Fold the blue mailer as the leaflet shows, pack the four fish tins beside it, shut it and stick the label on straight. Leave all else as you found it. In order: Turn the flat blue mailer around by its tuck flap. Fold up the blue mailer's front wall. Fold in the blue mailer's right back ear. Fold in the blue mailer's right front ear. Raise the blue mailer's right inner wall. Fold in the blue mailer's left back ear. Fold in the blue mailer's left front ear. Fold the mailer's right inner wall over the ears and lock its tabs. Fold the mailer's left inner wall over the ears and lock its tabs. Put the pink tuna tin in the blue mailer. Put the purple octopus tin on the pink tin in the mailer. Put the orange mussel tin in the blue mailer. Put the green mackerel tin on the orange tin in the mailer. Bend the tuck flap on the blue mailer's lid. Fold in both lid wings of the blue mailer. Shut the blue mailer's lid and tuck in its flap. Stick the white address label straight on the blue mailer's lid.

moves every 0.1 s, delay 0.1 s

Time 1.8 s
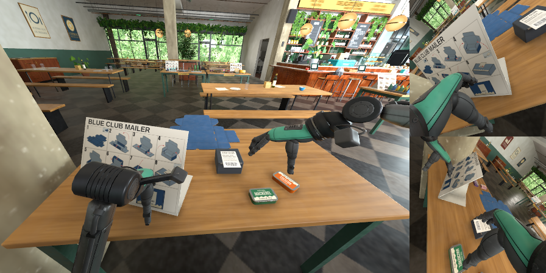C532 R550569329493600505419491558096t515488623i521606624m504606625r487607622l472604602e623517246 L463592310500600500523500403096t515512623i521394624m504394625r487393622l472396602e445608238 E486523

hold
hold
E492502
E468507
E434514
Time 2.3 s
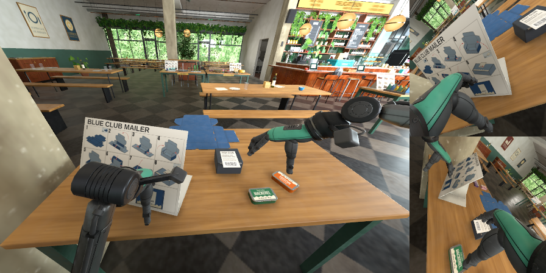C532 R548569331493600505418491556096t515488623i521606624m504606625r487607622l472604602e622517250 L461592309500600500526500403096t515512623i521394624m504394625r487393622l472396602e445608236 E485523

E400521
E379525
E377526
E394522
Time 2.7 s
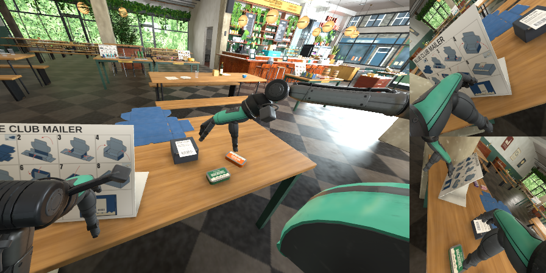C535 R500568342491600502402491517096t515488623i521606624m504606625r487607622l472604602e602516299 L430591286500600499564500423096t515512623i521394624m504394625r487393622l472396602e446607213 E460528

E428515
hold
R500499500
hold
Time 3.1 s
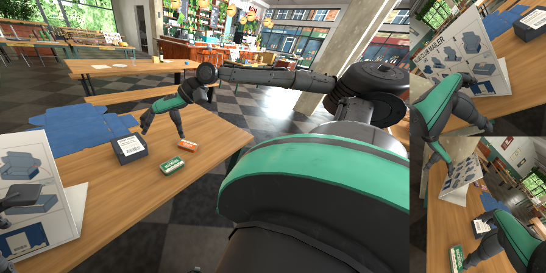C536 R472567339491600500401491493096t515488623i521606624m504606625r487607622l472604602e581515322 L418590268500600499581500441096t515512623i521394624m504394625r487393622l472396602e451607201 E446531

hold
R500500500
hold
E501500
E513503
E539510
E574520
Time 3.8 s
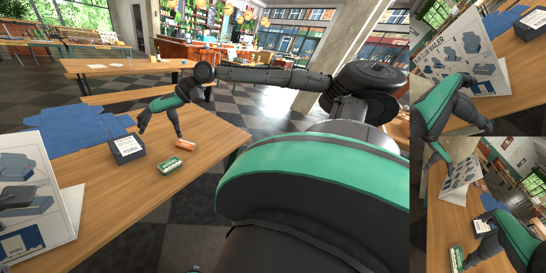C537 R474567339491600500401491494096t515488623i521606624m504606625r487607622l472604602e582515321 L419590269500600499580500440096t515512623i521394624m504394625r487393622l472396602e450606202 E447532

E608529
E633535
E644538
E638536
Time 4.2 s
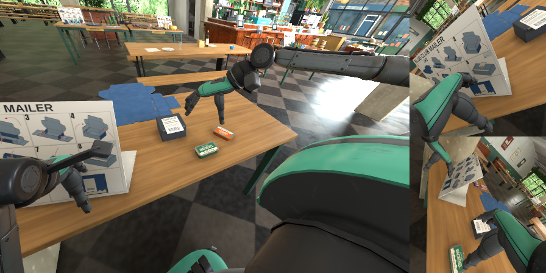C546 R521564341492600503407491535096t515488623i521606624m504606625r487607622l472604602e613512280 L442587299500600499548500412096t515512623i521394624m504394625r487393622l472396602e444603225 E471538

E617531
E582522
hold
hold
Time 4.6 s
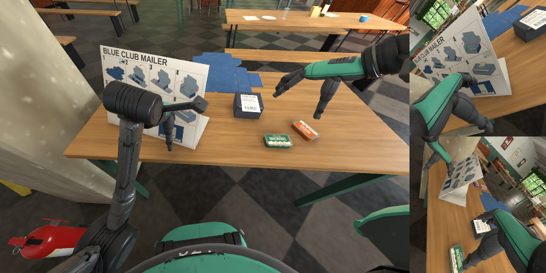C554 R569561321494600507432491573096t515488623i521606624m504606625r487607622l472604602e624509225 L480584319500600500504500400096t515512623i521394624m504394625r487393622l472396602e448600252 E497545

hold
hold
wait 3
B500499499
B501498495
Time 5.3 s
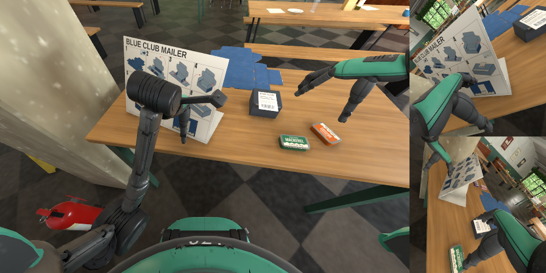C555 R573561318495600507435491576096t515488623i521606624m504606625r487607622l472604602e624509220 L484584320500600500500500400096t515512623i521394624m504394625r487393622l472396602e449600254 E500546

B501496490
B501495487
B501494486
B502494487
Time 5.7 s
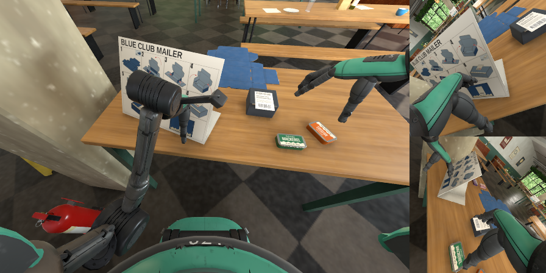C555 R573561318495600507435491576096t515488623i521606624m504606625r487607622l472604602e624509220 L484584320500600500500500400096t515512623i521394624m504394625r487393622l472396602e450600254 E500546

B501496490
hold
hold
B500499499
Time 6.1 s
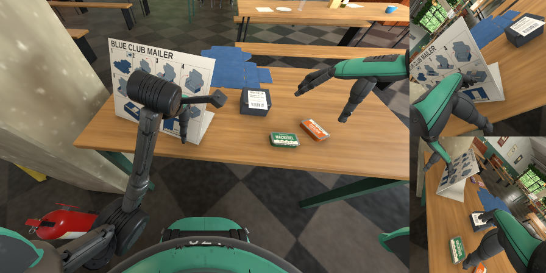C555 R573561318494600507435491576096t515488623i521606624m504606625r487607622l472604602e624509220 L484584320499600500500500400096t515512623i521394624m504394625r487393622l472396602e449600254 E500546

hold
B501499498
B501499497
B501498496
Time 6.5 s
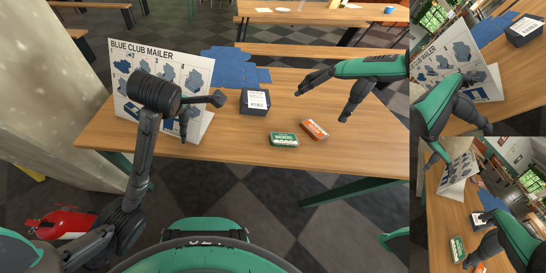C555 R573561318494600507435491576096t515488623i521606624m504606625r487607622l472604602e624509220 L484584320500600500500500400096t515512623i521394624m504394625r487393622l472396602e449600254 E500546

B500498496
L500499499 B500498495
B500498495
B501498494
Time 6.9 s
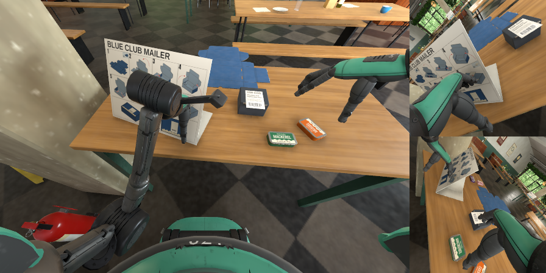C555 R573561318495600507435491576096t515488623i521606624m504606625r487607622l472604602e624509220 L484584320500600500500500400096t515512623i521394624m504394625r487393622l472396602e449600254 E500546

B501497494
B501497493
B501497493
B501497492
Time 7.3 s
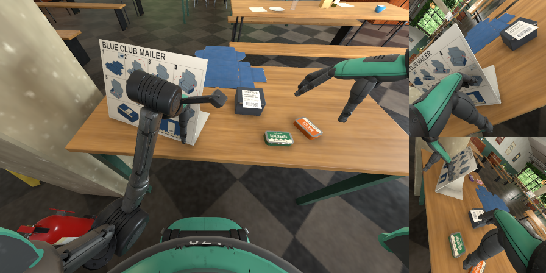C555 R573561318495600507435491576096t515488623i521606624m504606625r487607622l472604602e624509220 L484584320500600500500500400096t515512623i521394624m504394625r487393622l472396602e449600254 E500546

B501496492
B501496492
B501496491
B500496491
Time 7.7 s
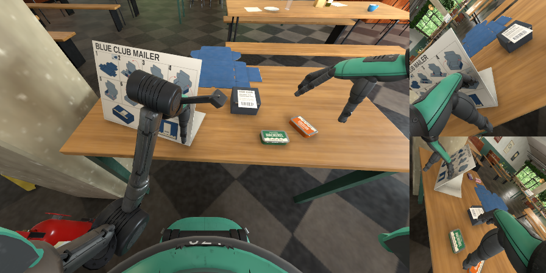C555 R573561318495600507435491576096t515488623i521606624m504606625r487607622l472604602e624509220 L484584320500600500500500400096t515512623i521395624m504394625r487393622l472396602e450600254 E500546

B501496491
B501496491
B501496490
B501496490
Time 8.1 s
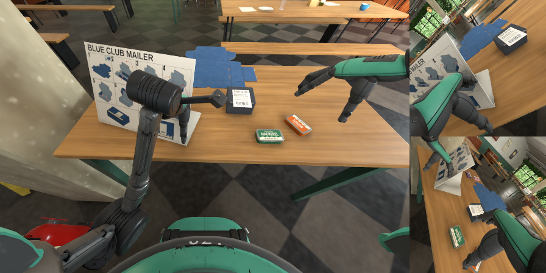C555 R573560318495600507435491576096t515488623i521606624m504606625r487607622l472604602e624509220 L484584320500600500500500400096t515512623i521395624m504394625r487393622l472396602e450600254 E500546

B501496490
B501496490
B501496490
B501496490
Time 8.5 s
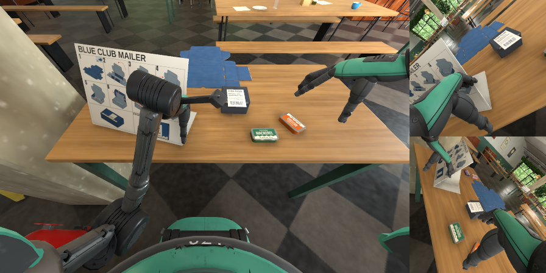C555 R573560318495600507435491576096t515488623i521606624m504606625r487607622l472604602e624509220 L484584320500600500500500400096t515512623i521394624m504394625r487393622l472396602e450600254 E500546

B501496491
B501496491
B501496491
B501496491
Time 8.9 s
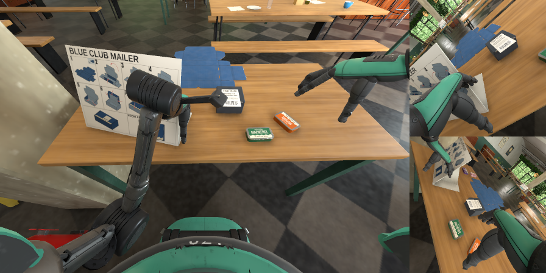C555 R573560318495600507435491576096t515488623i521606624m504606625r487607622l472604602e624509220 L484584320500600500500500400096t515512623i521394624m504394625r487394622l472396602e450600254 E500546

B501496491
B501497492
B501497492
B501497493
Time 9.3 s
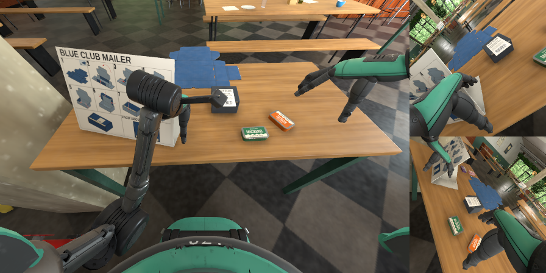C555 R573561318494600507435491576096t515488623i521606624m504606625r487607622l472604602e624509220 L484584320500600500500500400096t515512623i521394624m504394625r487393622l472396602e449600254 E500546

B501497493
B500497493
B500497493
B500498495
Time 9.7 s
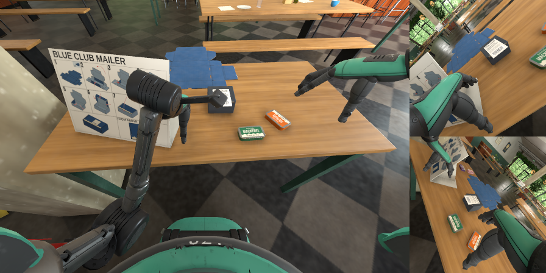C555 R573561318495600507435491576096t515488623i521606624m504606625r487607622l472604602e624509220 L484584319500600500500500400096t515512623i521394624m504394625r487393622l472396602e450600254 E500546

B501498496
B501498496
B501498496
B500499497
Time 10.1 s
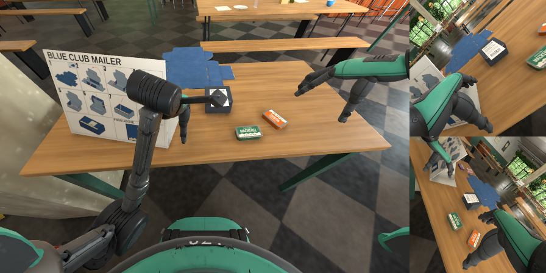C555 R573561318495600507435491576096t515488623i521606624m504606625r487607622l472604602e624509220 L484584320500600500500500400096t515512623i521394624m504394625r487393622l472396602e449600254 E500546

B500499497
hold
hold
B500500499
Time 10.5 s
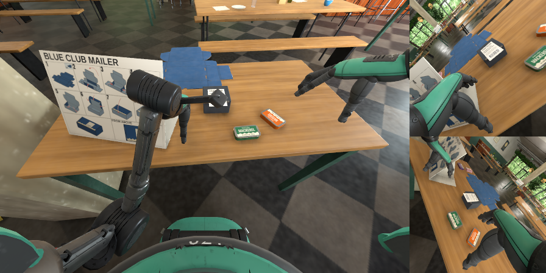C555 R573560318495600507435491576096t515488623i521606624m504606625r487607622l472604602e624509220 L484584320500600500500500400096t515512623i521394624m504394625r487393622l472396602e449600254 E500546

B501498495
B501495488
B502491480
B503487471
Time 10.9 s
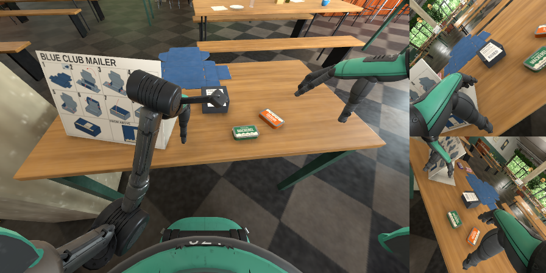C555 R573560318495600507435491576096t515488623i521606624m504606625r487607622l472604602e625509219 L484584320500600500500500400096t515512623i521394624m504394625r487393622l472396602e451600254 E500546

B504483462
B504480453
B505477445
B505474438
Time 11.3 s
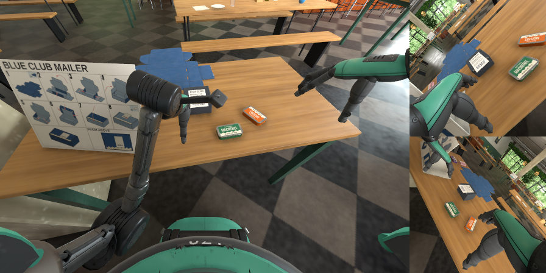C555 R573561318495600507435491576096t515488623i521606624m504606625r487607622l472604602e625509218 L484584319500600500500500400096t515512623i521394624m504394625r487393622l472396602e451600255 E500546

B506471432
B506468426
B506466421
B506464417
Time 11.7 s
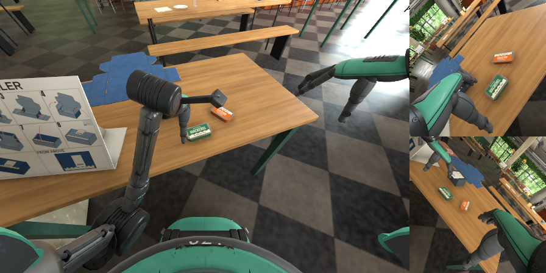C555 R573560318495600507435491576096t515488623i521606624m504606625r487607622l472604602e626509217 L484584319500600499500499400096t515512623i521394624m504394625r487393622l472396602e452600255 E500546

B507463414
B507462411
B507461410
B507461410
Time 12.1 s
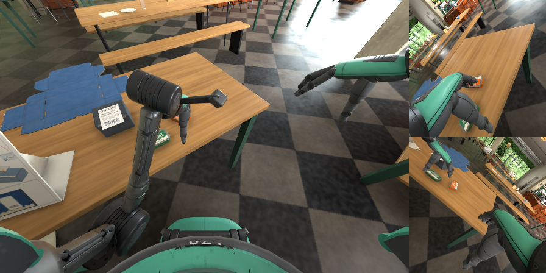C555 R573561318495600507435491576096t515488623i521606624m504606625r487607622l472604602e626509217 L484584319500600499500499400096t515512623i521394624m504394625r487393622l472396602e453600256 E500546

B507461410
B506462411
B506463414
B506464418
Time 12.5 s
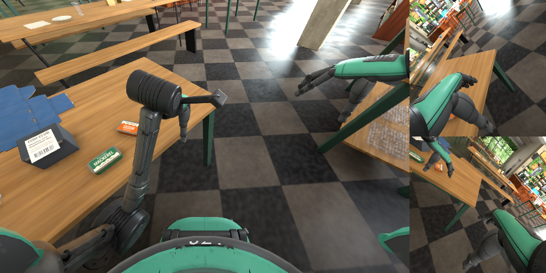C555 R573561318494600507435491576096t515488623i521606624m504606625r487607622l472604602e626509217 L484584319500600499500499400096t515512623i521394624m504394625r487393622l472396602e452600256 E500546

B506466422
B506469427
B506472433
B506474439
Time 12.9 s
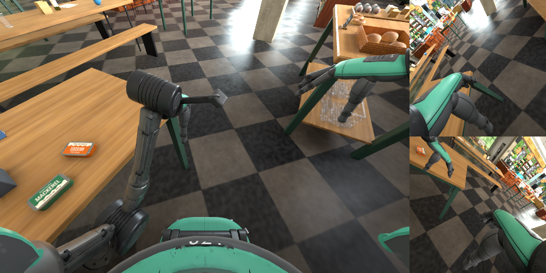C555 R573561318494600507435491576096t515488623i521606624m504606625r487607622l472604602e623509220 L484584319499600499500499400096t515512623i521394624m504394625r487393622l472396602e449600254 E500546

B505477446
B504480454
B503484463
B503487471
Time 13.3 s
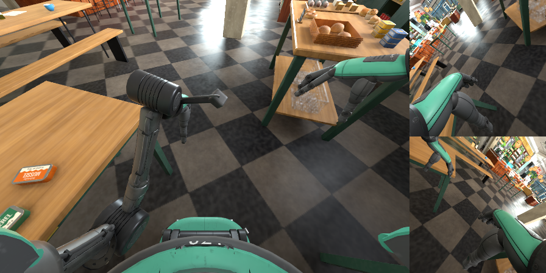C555 R573561318494600507435491576096t515488623i521606624m504606625r487607622l472604602e624509219 L484584320499600499500499400096t515512623i521394624m504394625r487393622l472396602e450600255 E500546

B502492480
B501496490
B501499497
B504499499
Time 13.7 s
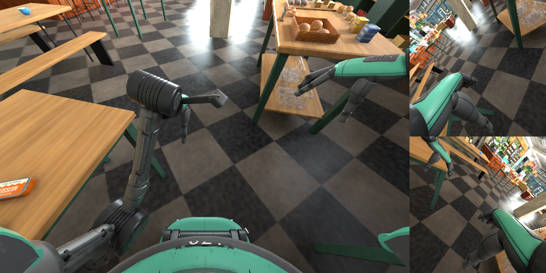C555 R573561318494600507435491576096t515488623i521606624m504606625r487607622l472604602e623509220 L484584320499600500500500400096t515512623i521394624m504394625r487393622l472396602e449600254 E500546

B507500498
B511500497
B514499497
B518499496
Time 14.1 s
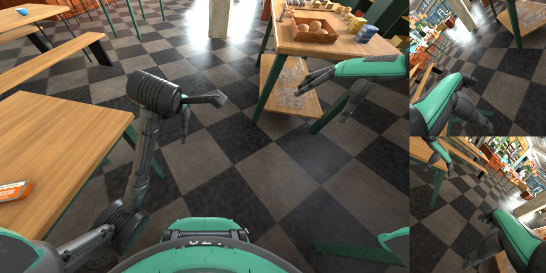C555 R573560318495600507435491576096t515488623i521606624m504606625r487607622l472604602e624509221 L484584320500600500500500400096t515512623i521394624m504394625r487393622l472396602e449600255 E500546

B522499494
B526499493
B528498492
B531499492
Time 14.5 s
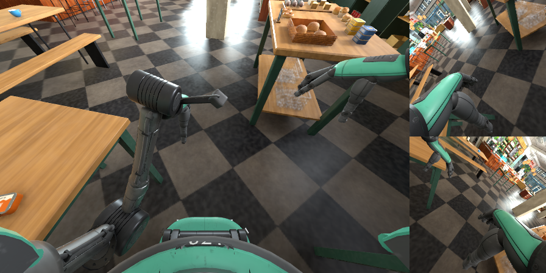C555 R573560318495600507435491576096t515488623i521606624m504606625r487607622l472604602e624509222 L484584320500600500500500400096t515512623i521394624m504394625r487393622l472396602e449600256 E500546

B534498490
B537498490
B539498489
B542498489
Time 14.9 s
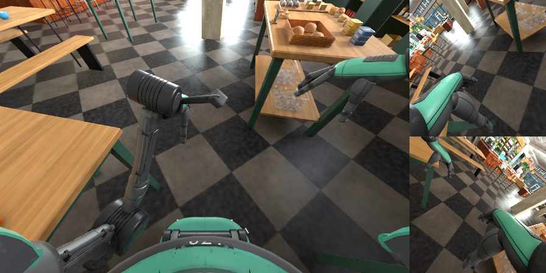C555 R573560318495600507435491576096t515488623i521606624m504606625r487607622l472604602e624509222 L484584320500600500500500400096t515512623i521394624m504394625r487393622l472396602e449600256 E500546

B544497488
B546497487
B547498487
B548498487
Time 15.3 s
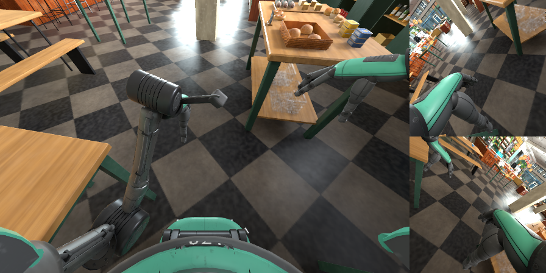C555 R573560318495600507435491576096t515488623i521606624m504606625r487607622l472604602e624509222 L484584320500600500500500400096t515512623i521394624m504394625r487393622l472396602e449600257 E500546

B549497487
B550497486
B550497486
B550497486
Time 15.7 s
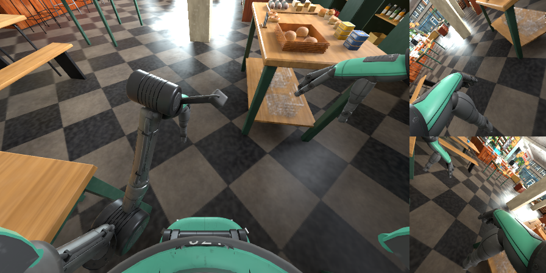C555 R573560318495600507435491576096t515488623i521606624m504606625r487607622l472604602e624509222 L484584320500600500500500400096t515512623i521394624m504394625r487393622l472396602e449600257 E500546

B550497486
B550498486
B549498487
B548497487
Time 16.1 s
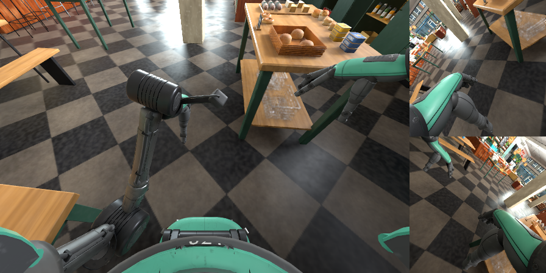C555 R573561318495600507435491576096t515488623i521606624m504606625r487607622l472604602e624509222 L484584320500600500500500400096t515512623i521394624m504394625r487393622l472396602e449600257 E500546

B546497488
B544497488
B542498488
B541498488
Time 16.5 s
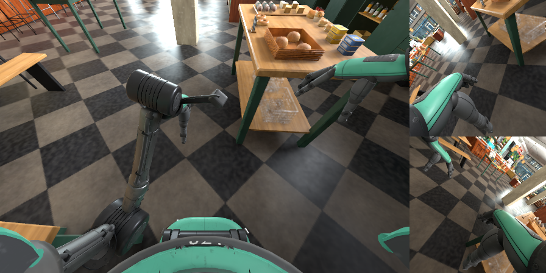C555 R573561318495600507435491576096t515488623i521606624m504606625r487607622l472604602e624509222 L484584319500600500500500400096t515512623i521394624m504394625r487393622l472396602e449600256 E500546

B539498490
B536498491
B532498491
B530499491
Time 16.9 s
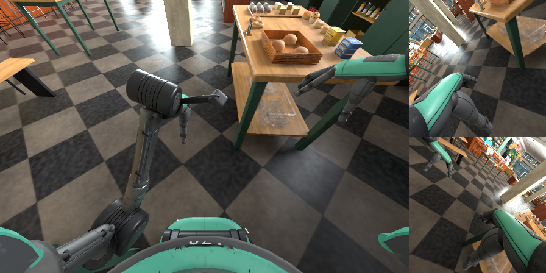C555 R573561318495600507435491576096t515488623i521606624m504606625r487607622l472604602e624509221 L484584319500600499500499400096t515512623i521394624m504394625r487393622l472396602e449600255 E500546

B527499493
B523499494
B519499495
B516499495
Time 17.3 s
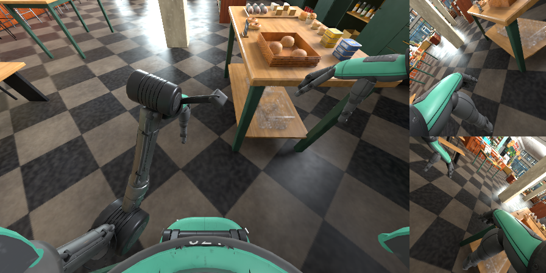C555 R573561318495600507435491576096t515488623i521606624m504606625r487607622l472604602e624509220 L484584319500600499500499400096t515512623i521394624m504394625r487393622l472396602e450600254 E500546

B513499496
B509499497
B505500499
B502500500
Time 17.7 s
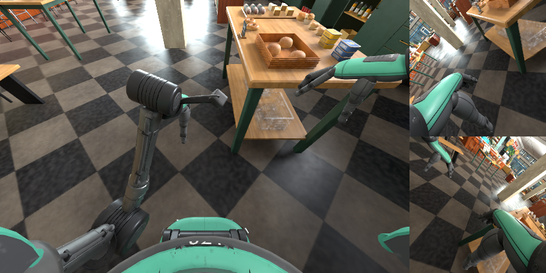C555 R573561318495600507435491576096t515488623i521606624m504606625r487607622l472604602e624509220 L484584319500600499500499400096t515512623i521394624m504394625r487393622l472396602e449600254 E500546

B502500503
B505500506
B508500510
B511500513
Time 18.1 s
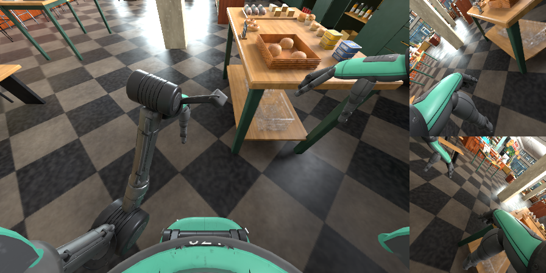C555 R573560318495600507435491576096t515488623i521606624m504606625r487607622l472604602e624509222 L484584320500600500500500400096t515512623i521394624m504394625r487393622l472396602e449600255 E500546

B513500517
B516501521
B519501525
B522501528
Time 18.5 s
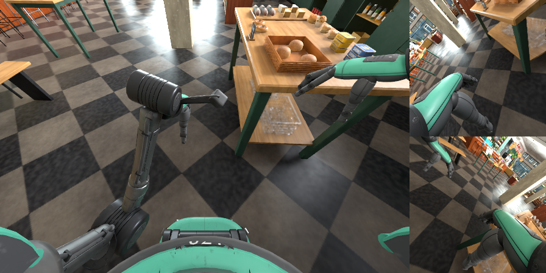C555 R573560318494600507435491576096t515488623i521606624m504606625r487607622l472604602e623509223 L484584320500600500500500400096t515512623i521394624m504394625r487393622l472396602e449600255 E500546

B525500531
B527501534
B530501537
B532501540
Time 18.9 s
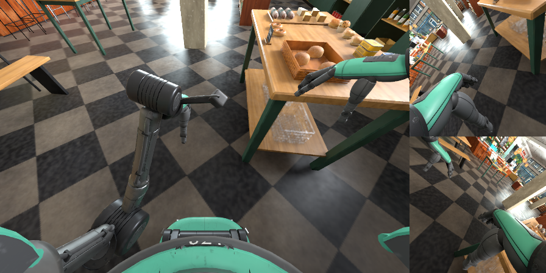C555 R573561318495600507435491576096t515488623i521606624m504606625r487607622l472604602e624509220 L484584320500600500500500400096t515512623i521394624m504394625r487393622l472396602e449600254 E500546

B534501543
B536502546
B538502548
B540502551
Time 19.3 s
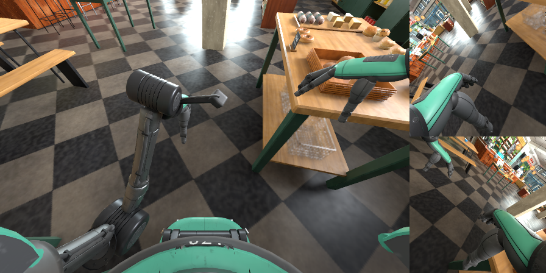C555 R573561318494600507435491576096t515488623i521606624m504606625r487607622l472604602e623509225 L484584320500600500500500400096t515512623i521394624m504394625r487393622l472396602e448600255 E500546

B542502553
B544502555
B545502557
B546502559
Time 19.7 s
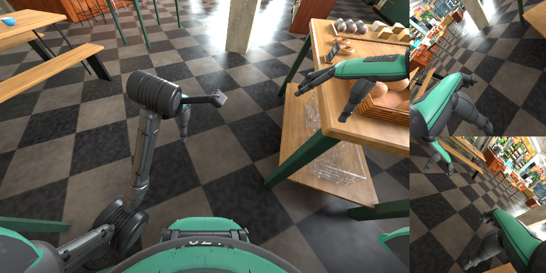C555 R573561318495600507435491576096t515488623i521606624m504606625r487607622l472604602e623509225 L484584320500600500500500400096t515512623i521394624m504394625r487393622l472396602e448600255 E500546

B548503560
B549503561
B549503562
B549502563
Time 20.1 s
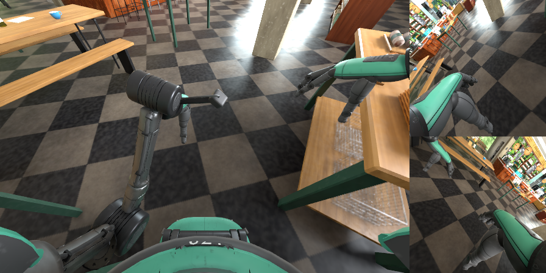C555 R573561318494600507435491576096t515488623i521606624m504606625r487607622l472604602e624509220 L484584320500600500500500400096t515512623i521394624m504394625r487393622l472396602e449600254 E500546

B550503563
B551503564
B551503564
B551503565
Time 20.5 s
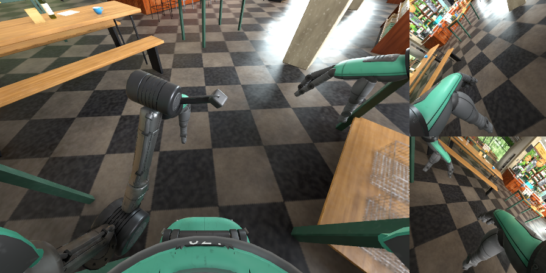C555 R573561318494600507435491576096t515488623i521606624m504606625r487607622l472604602e623509226 L484584320500600500500500400096t515512623i521394624m504394625r487393622l472396602e448600256 E500546

B551503564
B551503564
B550503563
B549503562
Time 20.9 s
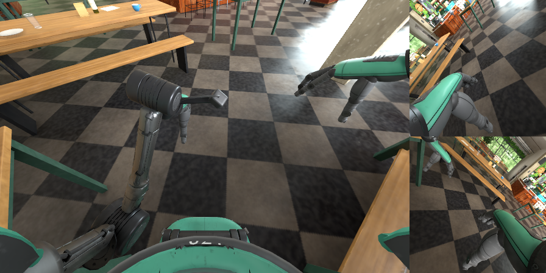C555 R573561318494600507435491576096t515488623i521606624m504606625r487607622l472604602e623509226 L484584320500600500500500400096t515512623i521394624m504394625r487393622l472396602e448600255 E500546

B548502561
B547502560
B546502558
B545503556
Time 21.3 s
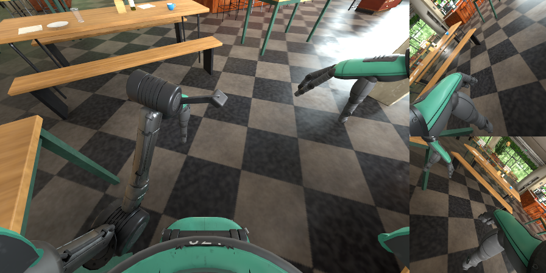C555 R573561318494600507435491576096t515488623i521606624m504606625r487607622l472604602e623509225 L484584320500600500500500400096t515512623i521394624m504394625r487393622l472396602e448600255 E500546

B544502555
B542502553
B540502551
B538502548
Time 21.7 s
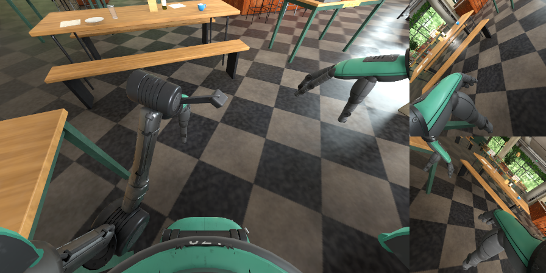C555 R573561318495600507435491576096t515488623i521606624m504606625r487607622l472604602e624509224 L484584319500600499500499400096t515512623i521394624m504394625r487393622l472396602e448600255 E500546

B536501546
B534501543
B532501540
B530501537
